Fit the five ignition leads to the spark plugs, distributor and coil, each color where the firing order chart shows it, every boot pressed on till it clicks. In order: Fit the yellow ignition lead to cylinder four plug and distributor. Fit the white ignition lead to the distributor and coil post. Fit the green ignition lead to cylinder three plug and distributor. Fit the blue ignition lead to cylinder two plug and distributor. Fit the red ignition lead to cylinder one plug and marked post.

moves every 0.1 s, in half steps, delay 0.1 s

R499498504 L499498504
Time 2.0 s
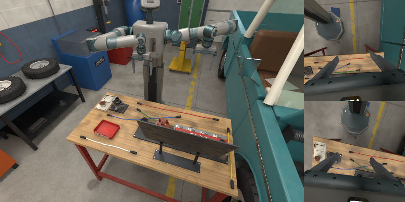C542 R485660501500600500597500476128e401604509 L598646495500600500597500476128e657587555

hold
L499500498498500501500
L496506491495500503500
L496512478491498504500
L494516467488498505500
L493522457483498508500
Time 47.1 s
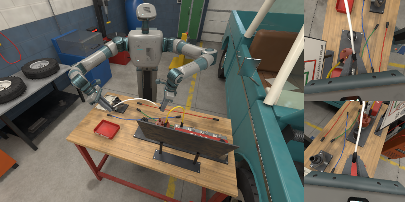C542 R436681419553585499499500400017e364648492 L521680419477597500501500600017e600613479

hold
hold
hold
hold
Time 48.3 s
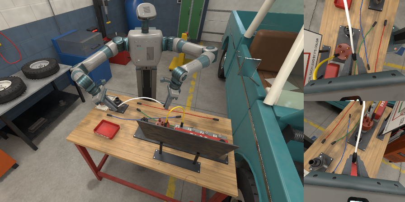C542 R443681421553585502504500400017e367648491 L528681424477597499496500600017e603613486

R552496499499502496500 L496498491499496504500
R583498498501506488500 L494498484499490512500
R599500495499510479500 L493500480499482518500
R600502498499514473500 L493502480497474526500
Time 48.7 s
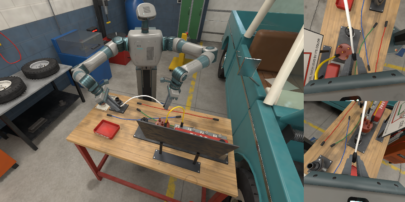C542 R449681421555584501503500400017e369649489 L527680423475597498494500600017e603613486

R592502498498516468500 L493504481494470529500
R577504500497518464500 L493504486491468533500
R568504500498518462500 L493504486491468533500
R562508500496518462500 L494506484489466532500
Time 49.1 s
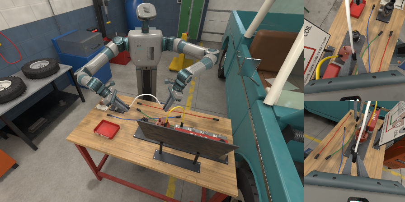C542 R465682420567574496495500400017e372656489 L526681419462592491478500598017e609618489

R558508499495518464500 L493506481489466532500
R556510499493518463500 L493508480487466532500
R556508499491518462500 L494506478485468531500
R556508499492520461500 L494508476483468531500
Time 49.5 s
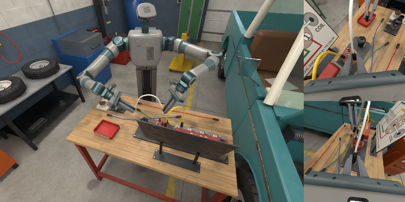C542 R475684419580558487484500401017e371667494 L525683416449583477460500592017e617624494

R554508498492520461500 L495508474483468531500
R550508499491520464500 L495510474482468528500
R546508498491516471500 L494512476483470526500e518526517
R542510497493512480500 L492514477484476523500
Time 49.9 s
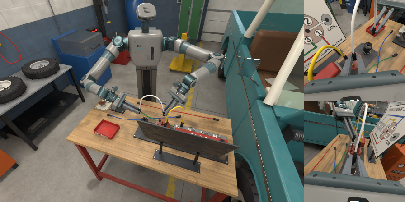C542 R484685419589540476474500404017e372679500 L524684411442571460444500583017e623630499

R540512496 L489516480487482517500
R530508498 L490512489491490510500
L493504494495494505500
R504500501
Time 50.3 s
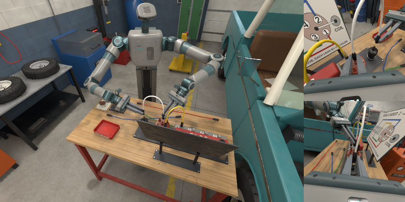C542 R490687418590531470469500405017e376685502 L523687408440562449435500576017e625634501

hold
hold
hold
hold
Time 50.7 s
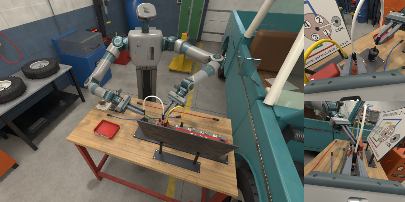C542 R491688418590531470469500405017e376686502 L523687407440560447434500575017e625634501

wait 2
L499498504
R499500502 L499502504
R502510501498500499500 L498512501
R502522499497500497500 L496522501
R502526499 L494526500498500501500
R500526500 L496526501
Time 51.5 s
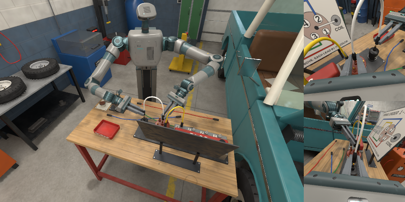C542 R491689418590530470469500405017e377687502 L522689407440560447434500575017e624635501

R499526502 L498526501
R499526502 L499524504500500500500
R499528502 L499528502
R499532502 L499532502
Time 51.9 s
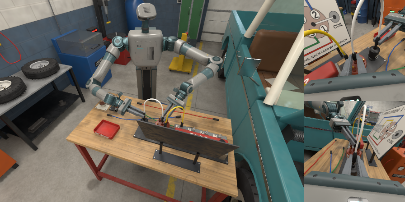C542 R491694417591529470469499405017e378689504 L522693407440559446434500575017e624638501

R499536502 L499536504
R499540502 L499538504
L499534504
R499526502 L499528504
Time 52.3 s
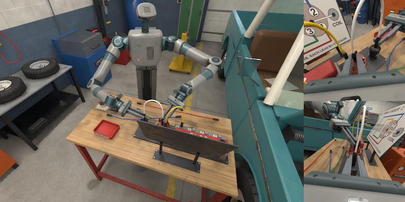C542 R491697417591527469468498405017e379692505 L522696407439558445434501575017e624641501

R499506502 L499506504e494488492
R499496502 L499496504
R499494502 L499494504
hold
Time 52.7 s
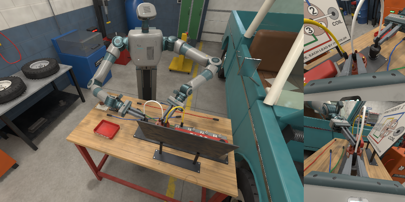C542 R491698417591528469468499405017e379692505 L522697407439558446434500575017e624640501

R499498502 L499498504
L499500504
R499500502
hold
hold
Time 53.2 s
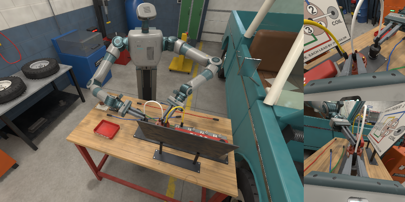C542 R491698417591529470469499405017e379691505 L522697407440559446434500575017e624640500

hold
R499500502500500500512 L499500504500500500512
hold
hold
R485494508 L510482511
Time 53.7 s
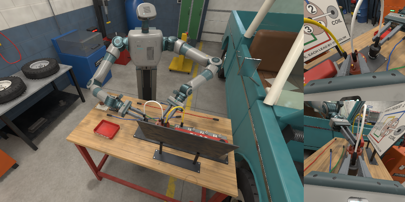C542 R491698417591529470469499405029e379691505 L522698407440559446434500575029e624640501

R465488515 L521464522
R453476521502500509500 L533454530
R453462522507500519500 L539456533
R468450520510500532500 L542474530503502497500
